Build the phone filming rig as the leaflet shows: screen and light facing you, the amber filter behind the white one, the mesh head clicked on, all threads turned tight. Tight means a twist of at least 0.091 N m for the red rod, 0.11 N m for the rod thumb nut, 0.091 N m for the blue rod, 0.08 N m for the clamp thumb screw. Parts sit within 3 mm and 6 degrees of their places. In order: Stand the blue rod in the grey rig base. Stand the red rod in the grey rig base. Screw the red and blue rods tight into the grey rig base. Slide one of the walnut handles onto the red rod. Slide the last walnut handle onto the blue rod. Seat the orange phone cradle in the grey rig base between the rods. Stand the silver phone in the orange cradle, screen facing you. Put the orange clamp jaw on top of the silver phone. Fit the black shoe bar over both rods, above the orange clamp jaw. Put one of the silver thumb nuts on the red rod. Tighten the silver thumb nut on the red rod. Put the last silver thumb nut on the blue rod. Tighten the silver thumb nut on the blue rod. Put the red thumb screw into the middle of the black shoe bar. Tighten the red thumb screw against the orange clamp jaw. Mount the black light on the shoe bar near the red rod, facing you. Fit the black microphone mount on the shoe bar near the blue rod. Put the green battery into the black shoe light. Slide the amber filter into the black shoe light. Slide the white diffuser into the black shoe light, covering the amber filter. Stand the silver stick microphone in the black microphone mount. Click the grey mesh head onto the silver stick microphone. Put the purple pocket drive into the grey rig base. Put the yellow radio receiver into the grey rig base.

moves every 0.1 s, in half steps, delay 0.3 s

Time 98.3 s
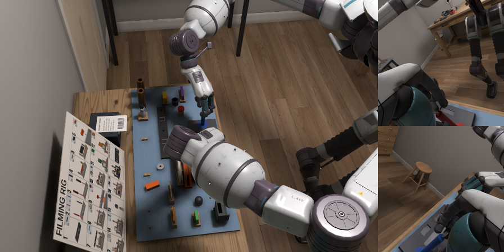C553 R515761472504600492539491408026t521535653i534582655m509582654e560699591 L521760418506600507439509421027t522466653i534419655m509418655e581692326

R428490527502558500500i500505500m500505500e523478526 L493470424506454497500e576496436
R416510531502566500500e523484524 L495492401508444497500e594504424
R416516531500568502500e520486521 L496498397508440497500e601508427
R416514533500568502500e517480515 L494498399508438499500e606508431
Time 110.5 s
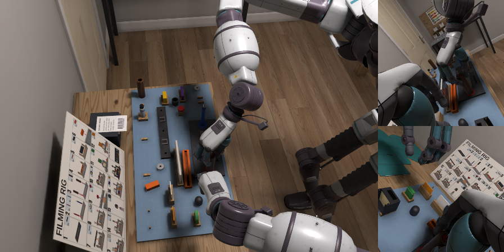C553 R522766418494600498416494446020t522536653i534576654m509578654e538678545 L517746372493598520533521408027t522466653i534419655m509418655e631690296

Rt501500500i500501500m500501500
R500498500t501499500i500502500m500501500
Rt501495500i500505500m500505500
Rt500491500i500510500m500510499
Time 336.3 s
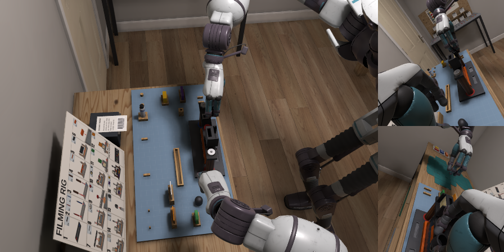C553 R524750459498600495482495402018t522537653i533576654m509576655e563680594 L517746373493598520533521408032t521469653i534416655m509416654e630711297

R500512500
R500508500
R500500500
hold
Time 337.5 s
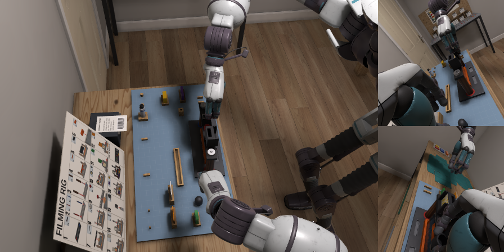C553 R524752459497600495482495402018t522537653i533576654m509576655e563681594 L517746373493598520533521408032t521469653i534416655m509416654e630711297

R488500500
R489500498
R489500498
R487500498498500502500
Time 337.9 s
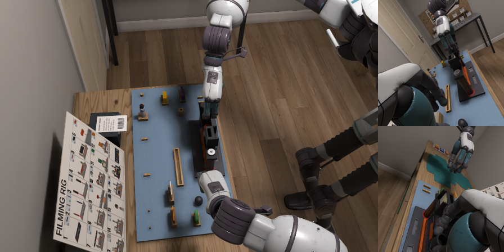C553 R522752459496600496482495402018t522537653i533576654m509576654e563682593 L517746373493598520533521408032t521469653i534416655m509416654e630711297

R488500500
R490500500
R492500499
R494500499
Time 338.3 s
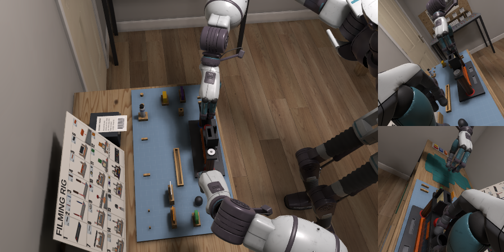C553 R519752459495600495482494402018t522537653i533576654m509576654e562682593 L517746373493598520533521408032t521469653i534416655m509416654e630711297

hold
hold
hold
hold
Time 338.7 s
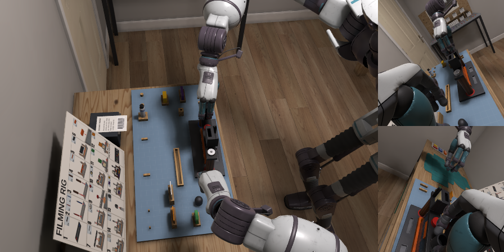C553 R518752458495600495482494402018t522537653i533576654m509576654e562683592 L517746373493598520533521408032t521469653i534416655m509416654e630711297

hold
R498500500
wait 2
Rt500514497i500495499 L496512501498480498500i500502499m500501500
Rt500506499i500498500m500496499 L492524501496458499500
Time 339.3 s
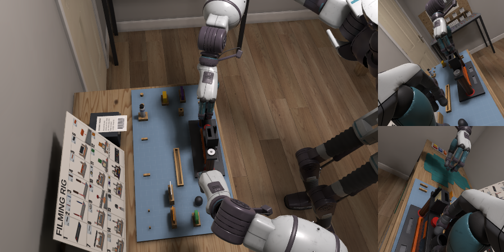C553 R518752459495600495482494402018t522537653i533576654m509576654e562683592 L517746373493598520533521408032t521469653i534416655m509416654e630711297

Rt500499500i499500500m500501500 L488532502495442497500t500496499i499503499m500502499
Ri499501500 L486536500493434497500t500499500i500500501m500501500
L484536503493434497500t500499500i500499500
R498500500t500500499i500501500m500501500 L487534504496436499500t500494499i500502499m499503499
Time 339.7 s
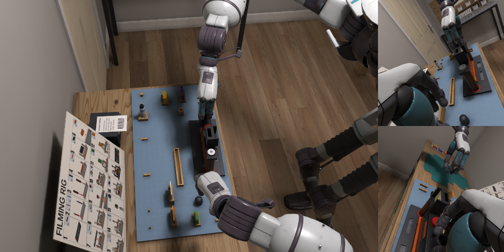C553 R518752459495600495482494402019t522537653i534576654m509576655e562683592 L516749373491598516551518416031t521469653i534418654m509416654e633710296

R499480504t500499500i500502500m500502500 L487534504496438499500t500500501i500500499m500501500
R498452511t500494500i500507500m500507500e512480510 L486536502497436496500t500499500i500501500m500501500
R492442536498498500500t500493500i501509499m500508499e528484530 L484534503497434496500t500495499i500503500m500503499e473528511
R483456574494498501500t500496500i501507500m500506500e551506556 L484536503497432496500t500501500i500499501m500499500e462532515
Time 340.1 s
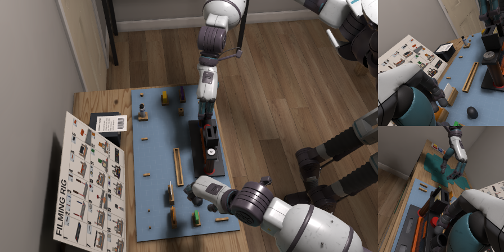C553 R518752459495600495482494402023t522535653i533578655m509578655e562683592 L513757373490599508584513448025t522464652i534419654m509419654e637709294

R476480608492500499500i501502500m500502500e567528571 L482532503497438496500
R473502623491500497500t500501500e574538574 L485526505495450497500
R471512623491498497500i500499500e572538564 L491516504496466499500m500499501
R471516621489498498500e574538560 L496510501498484498500
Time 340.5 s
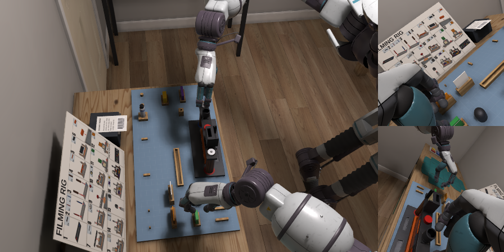C553 R515742469494599492483491402037t521529653i534587654m509586654e568681599 L510765373492600503599509492024t521463652i534419654m509419654e633714296

R474518618491498497500e568534551
R474518616491500497500e560528540
R476518606494500499500e550522532
R481514587496498499500e536512522
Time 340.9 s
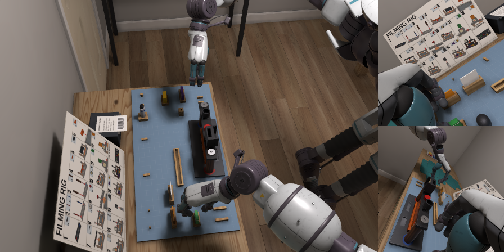C553 R509744495495599484484484403035t521530653i534586654m509586655e584689613 L508768373493600500599507512028t521466653i534418655m509417655e626717299

R487510555498498498500e520512511
R494502521e507502505
R498502502e500496500
Re498502498 L502504500500500500500
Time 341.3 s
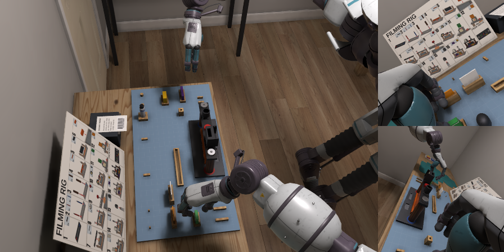C553 R505747515496598479484479403035t521530653i534586654m509586655e595694620 L508768373493600499599507512028t521466653i534418655m509417655e626717299

hold
hold
L500502500
hold
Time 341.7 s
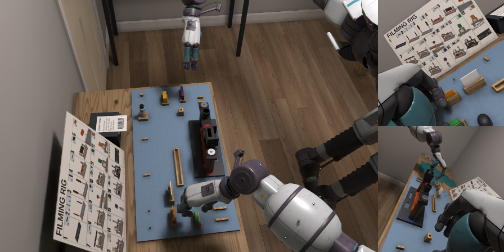C553 R505747516496598479484479403035t521530653i534586654m509586655e596694621 L508767373493600499599507512028t521466653i534418655m509417655e626717299

hold
L500500498
hold
hold
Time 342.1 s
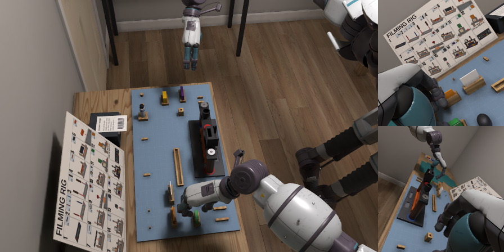C553 R505747516496598479484479403035t521530653i534586654m509586655e596694621 L508768373493600499599507512028t521466653i534418655m509417655e626717299

hold
L500520500i500501500m500501500
L500540502t500496499i500502499m500503499
L500550502t500499500i500502500m500502500
L500544500t500499500i500501500m500501500
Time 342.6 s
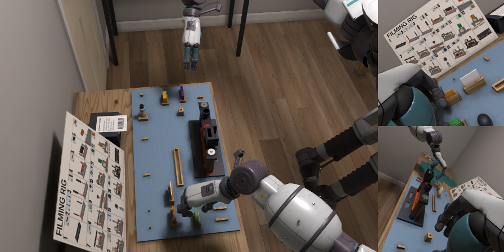C553 R505747516496598480484479403035t521530653i534586654m509586655e596694621 L508768373493600499599507512028t521466653i534418655m509417655e626717299

L500526500t501496499i500502499m500502499
Lt500501501i500501500m500501500
L500500500t500500501m500501500
Lt500497500i500501500m500502500
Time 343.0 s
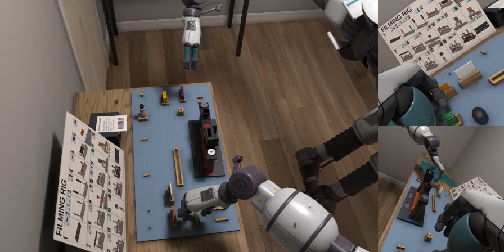C553 R505747516496598480484479403035t521530653i534586654m509586655e596694621 L508777373493600499599507512025t521465653i534420654m509419654e626720299

Lt500498500i500501500m500502500
Lt500496500i500504500m500504500
Lt500497500m500504500
Lt500496500i500504500m500504500
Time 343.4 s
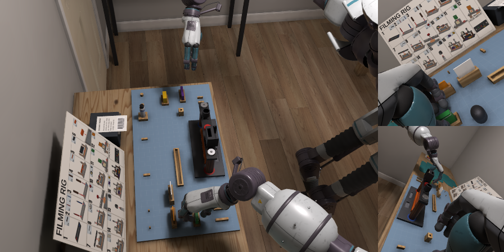C553 R505747516496598480484479403035t521530653i534586654m509586655e596694621 L508778373493600499599507512020t522462653i534421654m509422654e626721299

Lt500496500i500504500m500504500
Lt500496500i500504500m500504500
Lt500496500i500504500m500504500
Lt500501500i500505500m500502500
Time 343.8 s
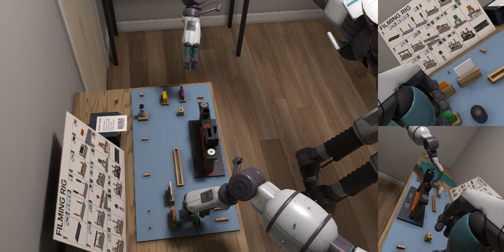C553 R505747516496598480484479403035t521530653i534586654m509586655e596694621 L508778373493600499599507512012t522459653i534425654m509426654e626721299

Lt500499500i500501500m500501500
Lt500494498i499501499m500502499
Lt501488496i499502498m500504498
Lt501487496i499504498
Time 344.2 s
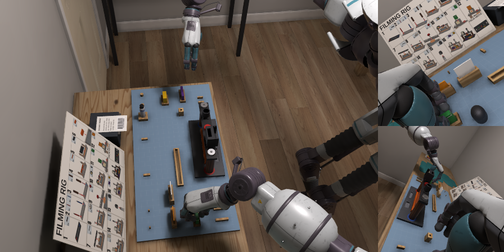C553 R505747516496598480484479403035t521530653i534586654m509586655e596694621 L508778373493600499599507512008t522458654i534430655m509429655e626721299

Lt501489497m499505498
Li499506498
hold
hold
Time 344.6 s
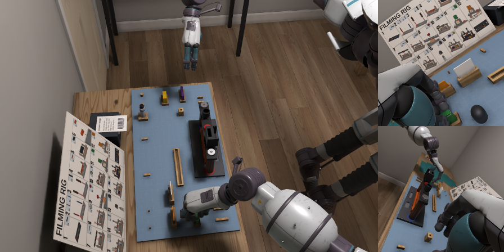C553 R505747516496598480484479403035t521530653i534586654m509586655e596694621 L508778373493600499599507512005t522455653i533428654m509429654e626721299

hold
hold
L500500502
hold
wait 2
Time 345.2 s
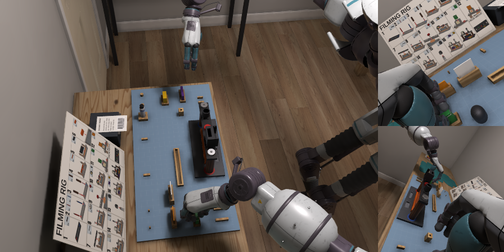C553 R505747516496598480484479403035t521530653i534586654m509586655e596694621 L508778373493600499599507512005t522455653i533429654m509429654e626721299

L500492500
L500482500
L500474500
L501470506
L506456532
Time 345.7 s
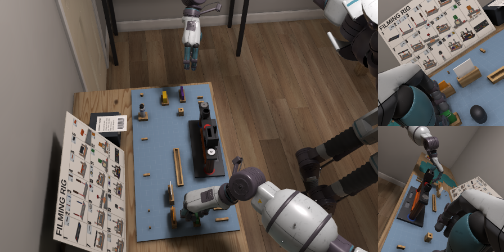C553 R505747516496598480484479403035t521530653i534586654m509586655e596694621 L508777373493600499599507512005t522455653i533429654m509429654e626721299

L510438559
L512426579500502500500e450484517
L513422587
L515420587500502498500
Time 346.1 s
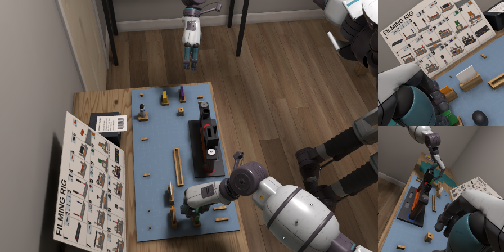C553 R505747516496598480484479403035t521530653i534586654m509586655e596694621 L509770375493600500599507512005t522455653i533429654m509429654e625719300

L515420587
L515420587500502498500e425478538
L513420587e422470542
L514418589e419468547
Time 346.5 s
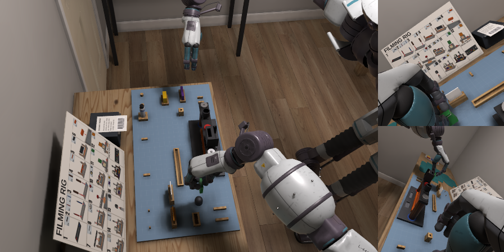C553 R505747517496598480484479403035t521530653i534586654m509586655e596695621 L512754393492600500599508511005t522455653i533429654m509429654e614716304

L514424591500502500500e418468553
L515442595t500490497i499505499m500506497e419474559
L517464595500502498500e424482562
L513500575
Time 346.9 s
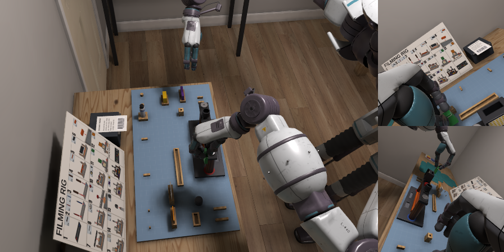C553 R505748516496598480484479403035t521530653i534586654m509586655e596695621 L516735413493600500599507510005t522455653i533429654m509430654e594709315

L508526545
L503526520500502500500
hold
hold
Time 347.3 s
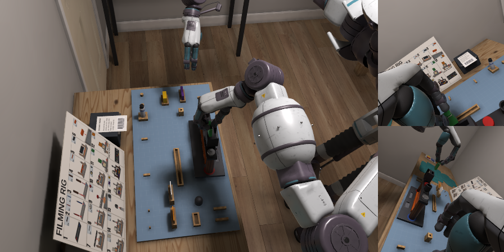C553 R505747517496598480484479403035t521530653i534586654m509586655e596694621 L519729430493600500599507509005t522455653i533429654m509430654e583708325

hold
hold
L500504500501502504500
L502508498501504508500
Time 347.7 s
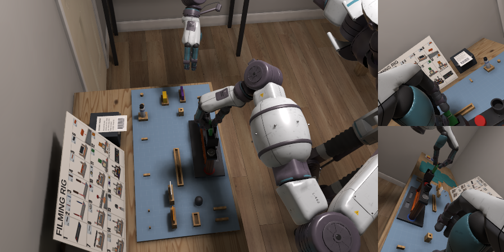C553 R505747516496598480484479403035t521530653i534586654m509586655e596694621 L519733432493600499599507508005t522455653i533429654m509430654e581709326

L504510497
L502510498
L498510500500500502500
L498512500
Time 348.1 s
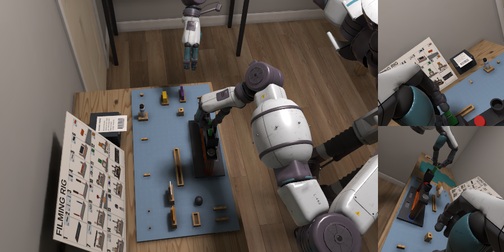C553 R505748517496598479484479403035t521530653i534586654m509586655e596695621 L519733432490600500599510507005t522455653i533429654m509430654e583710325

L500512500
L502510500
L502510500
L500510500
